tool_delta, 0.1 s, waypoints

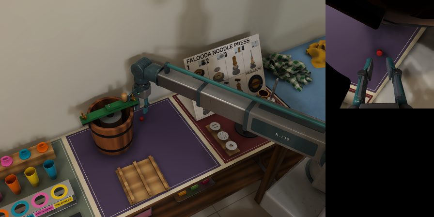R -82 1156 1077, -4 100 -6, -85 0 53, 31. Base. Camera 1234, 1 73 68, 100 -1 0

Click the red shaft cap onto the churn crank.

R499500511500500500500 B500500500
